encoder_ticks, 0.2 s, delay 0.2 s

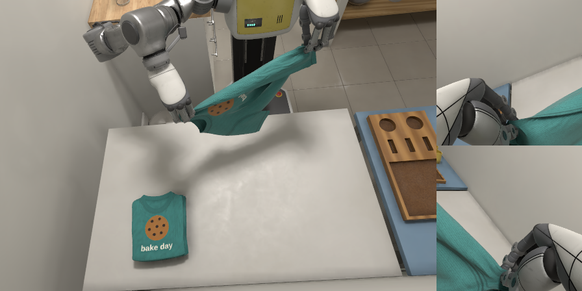R joints 62 74 -24 119 84 -89 36, 602 -308 352, 0 0 -100, 94 35 0, 0, tips 19 50 131, 25 60 135, 7 57 134, -11 54 132. L joints 126 53 -74 127 102 -101 118, 481 40 428, 0 0 -100, -94 -34 0, 0, tips 19 -52 131, 27 -63 136, 6 -61 134, -11 -56 131. Torso joints 651. Base. Camera 1007 -203 938, -45 -3 -89, 9 99 -8
2752,2894,1774,3406,3002,1033,2459,0,19,50,131,25,60,135,7,57,134,-11,54,132,3485,2655,1206,3494,3204,904,3395,0,19,-52,131,27,-63,136,6,-61,134,-11,-56,131,651,0,0,2048

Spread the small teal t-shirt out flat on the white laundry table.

2753,2894,1776,3401,3009,1031,2455,0,23,84,111,20,36,123,6,47,128,-11,55,132,3487,2656,1208,3493,3208,902,3394,0,23,-84,111,20,-37,123,6,-49,129,-11,-56,131,651,0,0,2048
